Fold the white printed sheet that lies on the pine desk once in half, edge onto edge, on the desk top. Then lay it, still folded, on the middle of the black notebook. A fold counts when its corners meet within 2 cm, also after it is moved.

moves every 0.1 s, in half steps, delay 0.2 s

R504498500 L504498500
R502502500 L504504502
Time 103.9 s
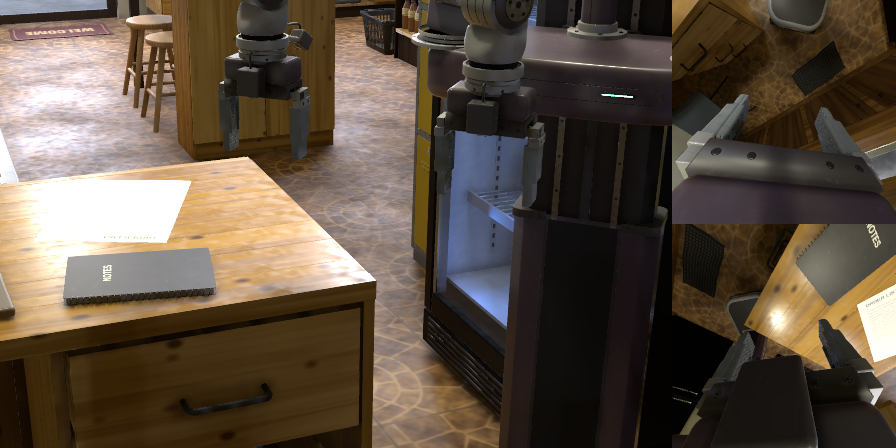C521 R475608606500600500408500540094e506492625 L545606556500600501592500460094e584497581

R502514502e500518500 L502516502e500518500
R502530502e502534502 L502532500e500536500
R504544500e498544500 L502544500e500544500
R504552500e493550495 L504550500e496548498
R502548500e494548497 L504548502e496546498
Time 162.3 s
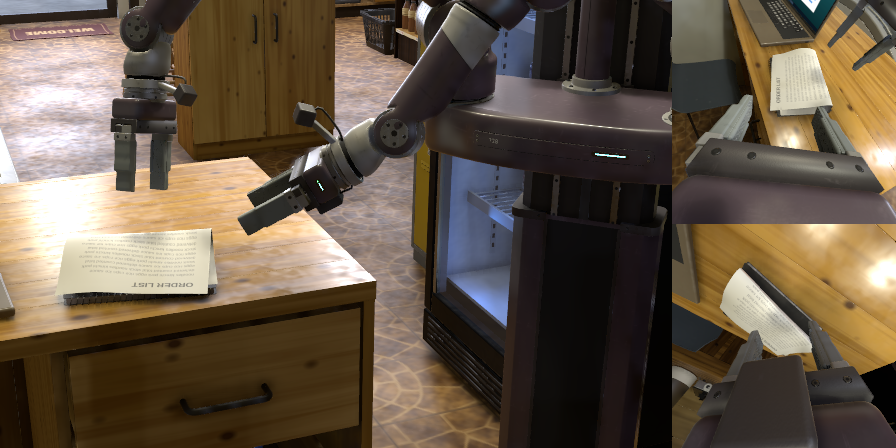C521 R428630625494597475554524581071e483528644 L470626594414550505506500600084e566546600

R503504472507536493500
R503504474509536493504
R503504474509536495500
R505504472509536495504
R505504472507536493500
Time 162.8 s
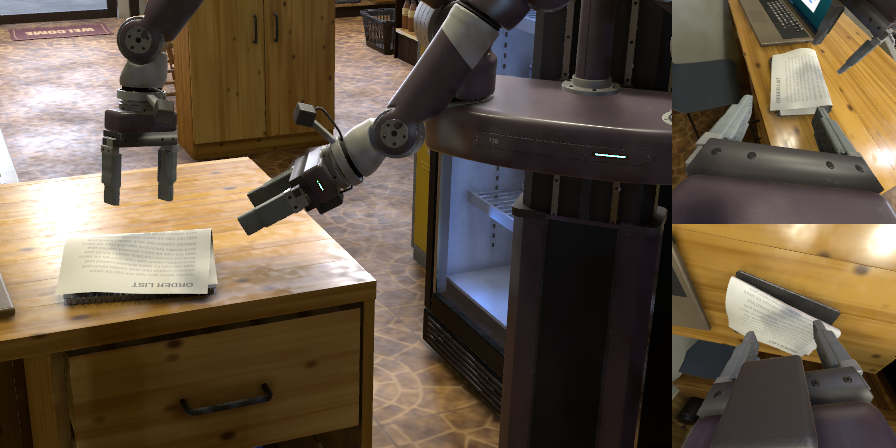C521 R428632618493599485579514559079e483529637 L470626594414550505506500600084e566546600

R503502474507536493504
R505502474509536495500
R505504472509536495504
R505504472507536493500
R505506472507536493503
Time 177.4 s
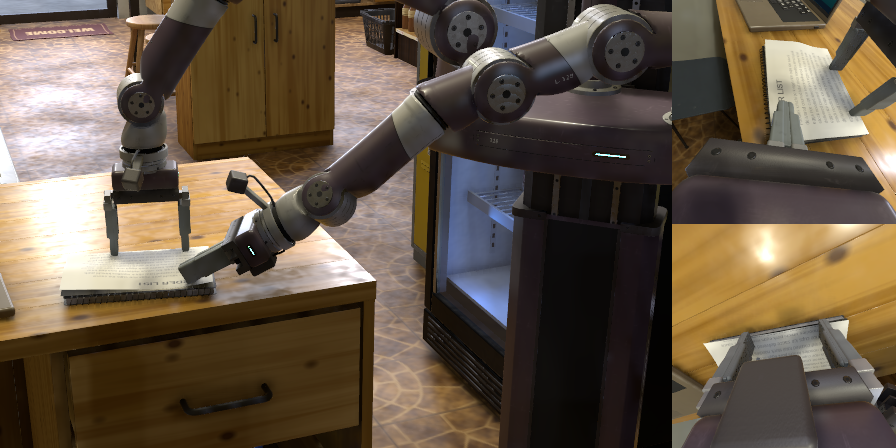C521 R429652625500600500599500516094e475543635 L447650597413549505506500600000e555583602

R472508495
R492516499
R502512500
R504506500
R502496500
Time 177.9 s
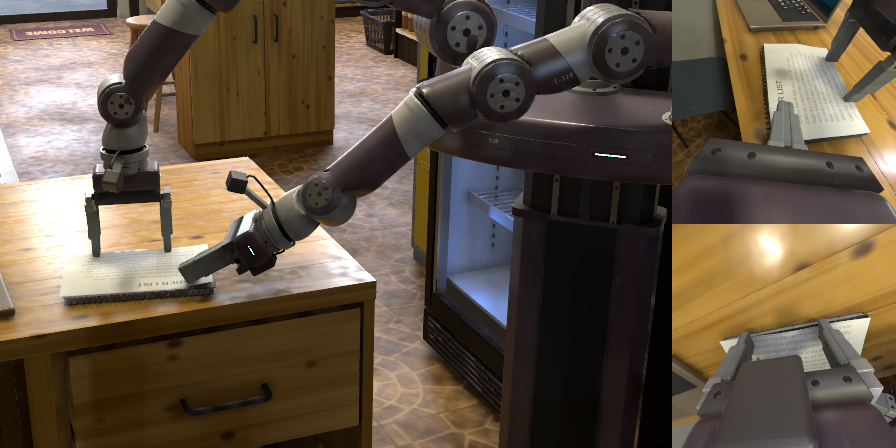C521 R423653624500600500599500516094e473548634 L447650597413549505506500600000e555583602

R498486500
R478486497
R460494493
R470510495
R492518499
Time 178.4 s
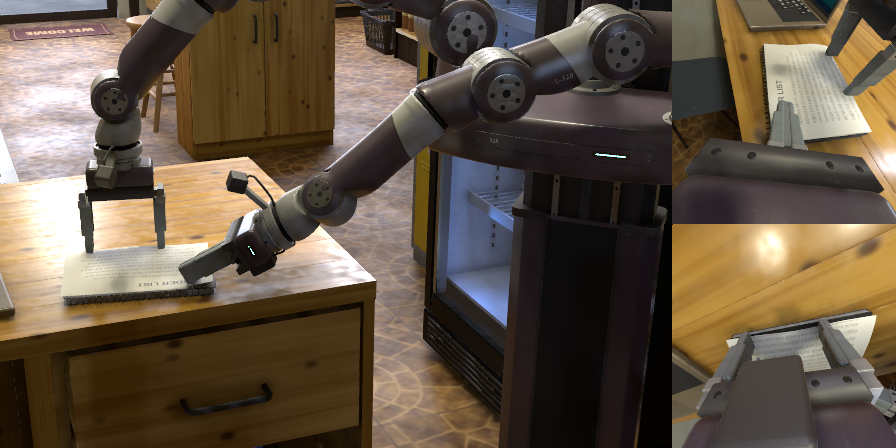C521 R418651623500600500599500516094e472551634 L447650597413549505506500600000e555583602

R502512500
hold
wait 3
R504500500
R504492500
R504486500
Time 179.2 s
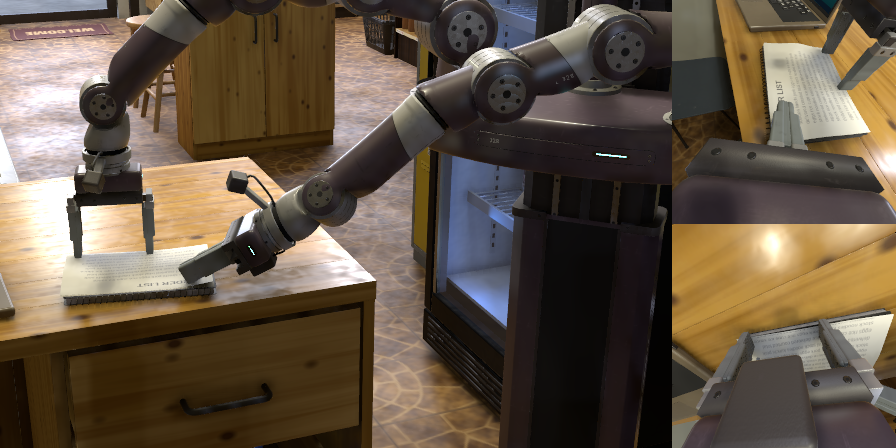C521 R417653622499600500599501516094e471554634 L447650597413549505506500600000e555583602

R504480500
R502478500
R502478500
R504476498500498500500
R506468497
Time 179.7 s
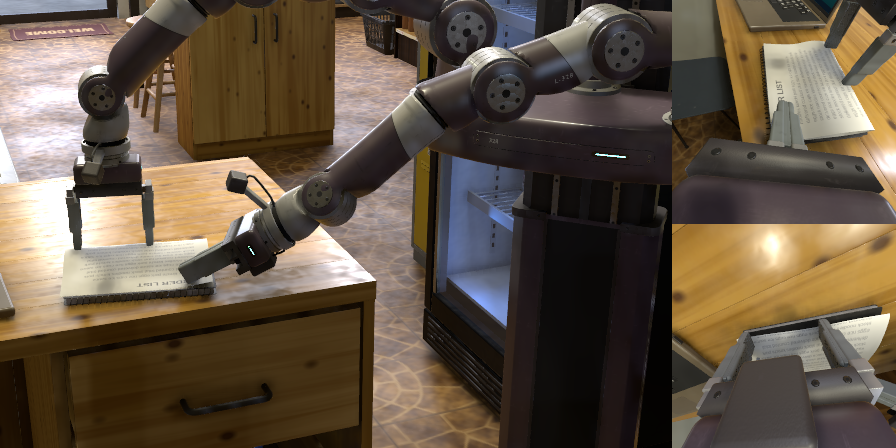C521 R417649622500600500599500516094e472550634 L447650597413549505506500600000e555583602

R509464495
R509458493500498500500
R518448486500494500500
R525438477500492500500
R530430469500490500500
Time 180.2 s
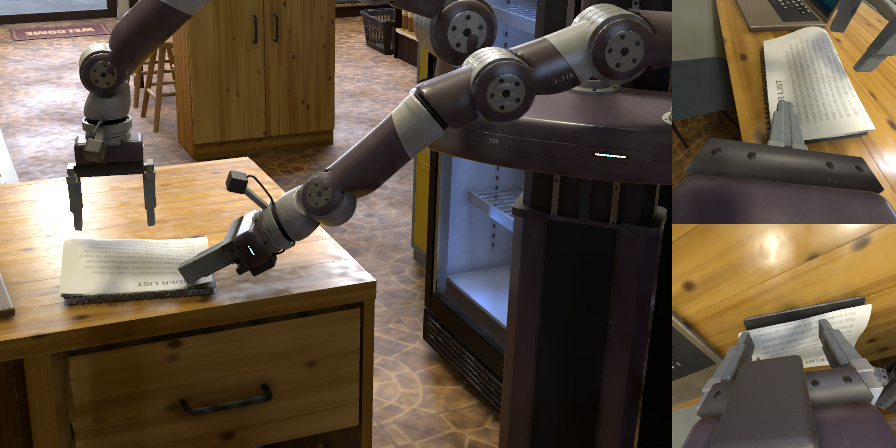C521 R419638620500600500598500519094e475542633 L447650597413549505506500600000e555583602

R530432467500490498500
R521456478
hold
hold
hold
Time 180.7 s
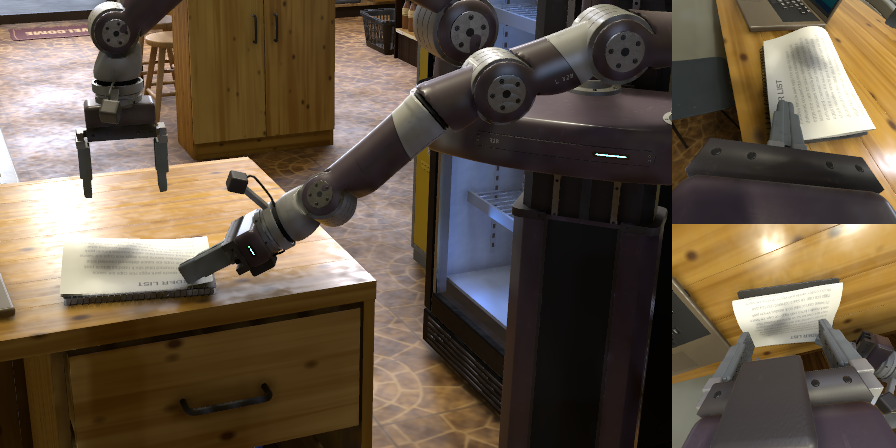C521 R424625614500600500597500525094e481532631 L447650597413549505506500600000e555583602

hold
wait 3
L508502503
L508498503
L506494503
L506490503
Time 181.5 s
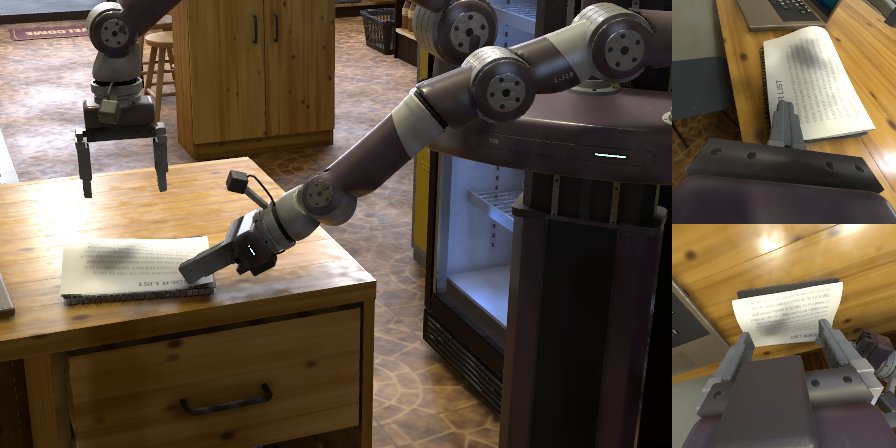C521 R424625614500600500597500525094e481532631 L447650597413550505506500600000e555583602

L506484503
L506482501
L506482501
L506476501
L518468502
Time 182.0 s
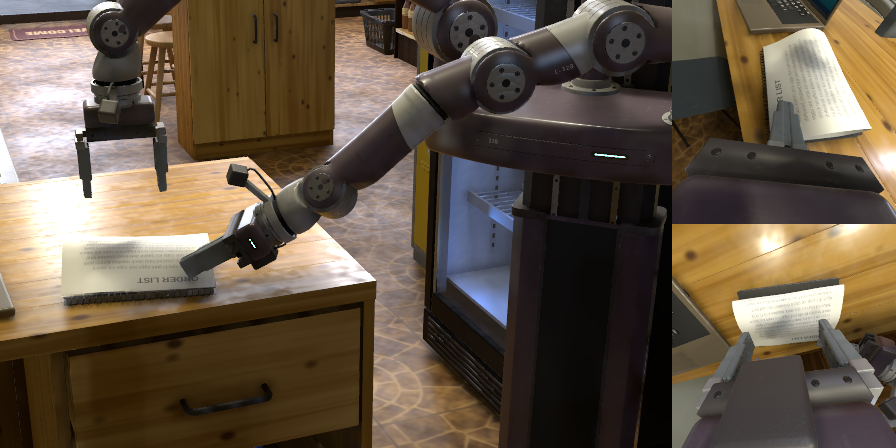C521 R424625614500600500597500525094e481532631 L447647597414550505506500600000e555579602

L532460502500500500513
L542456499
L551454498500500500521
L553454496
L551458494500500500522
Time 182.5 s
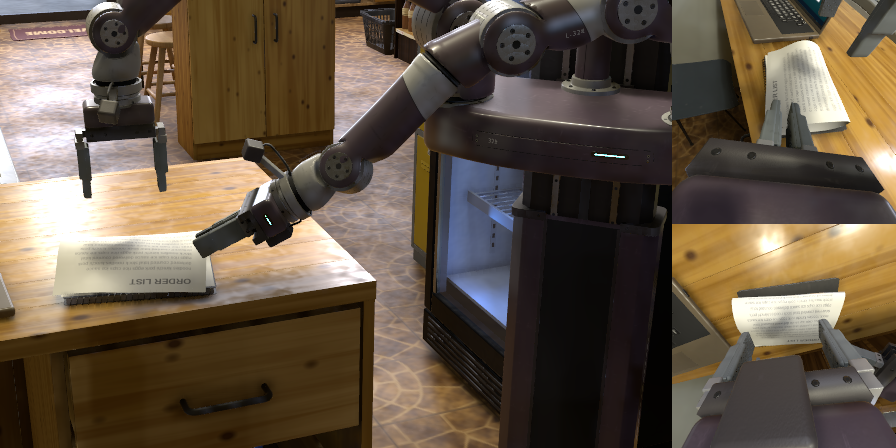C521 R424625614501600500597499525094e481532631 L455637597413550505506500600034e558563601

L551460494
L549462496
L530476497
hold
L504500502
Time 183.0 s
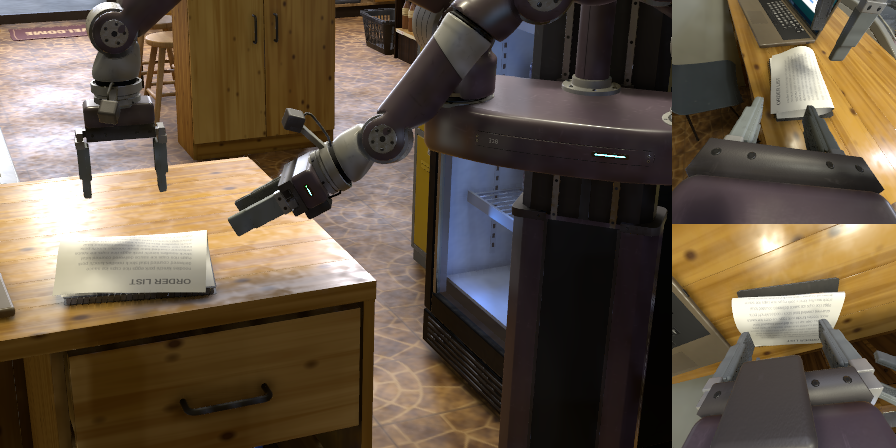C521 R424625614500600500597500525094e481532631 L467627595413549504505501600056e565549600

hold
hold
hold
hold
hold
hold
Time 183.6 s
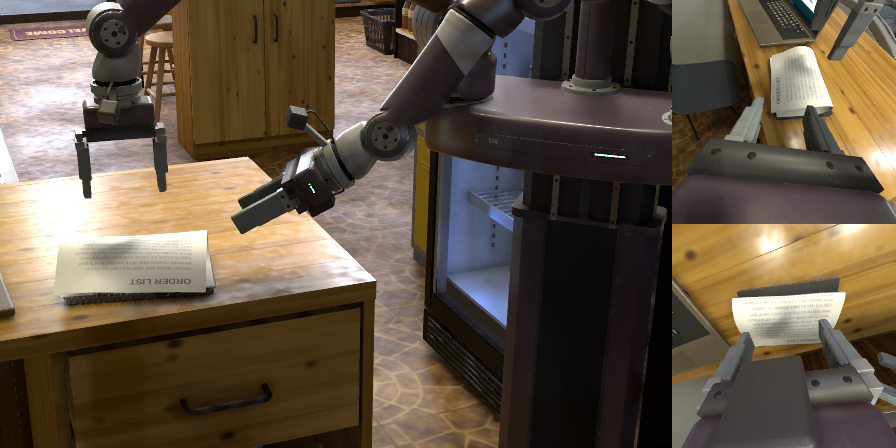C521 R424625614500600500597500525094e481532631 L467627595413550505506501600056e565549600

hold
hold
hold
hold
hold
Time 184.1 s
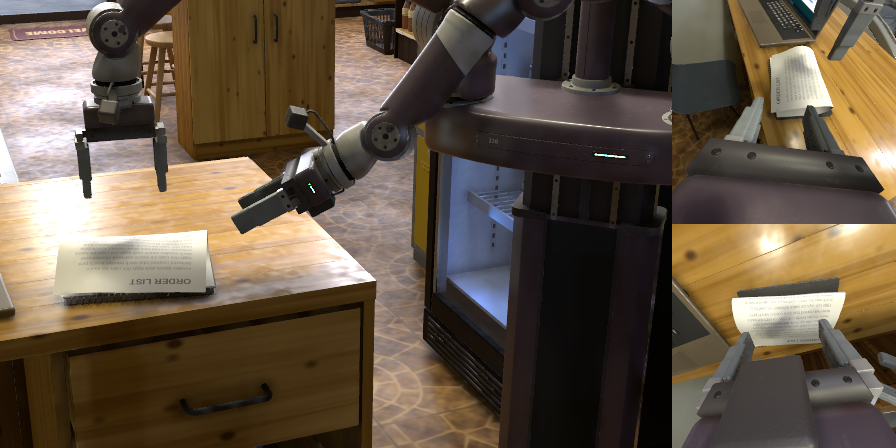C521 R424625614500600500597500525094e481532631 L467627595413550505506501600056e565549600

hold
hold
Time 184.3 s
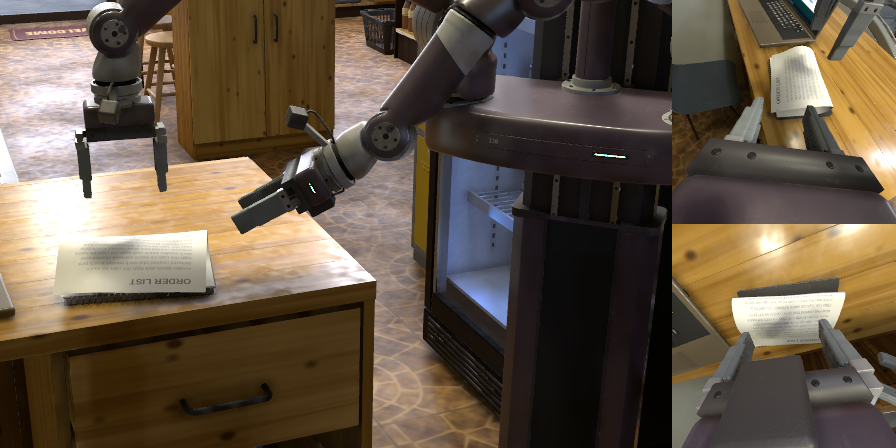C521 R424625614500600500597500525094e481532631 L467627595413550505506501600056e565549600

hold
hold
hold
hold
hold
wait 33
done
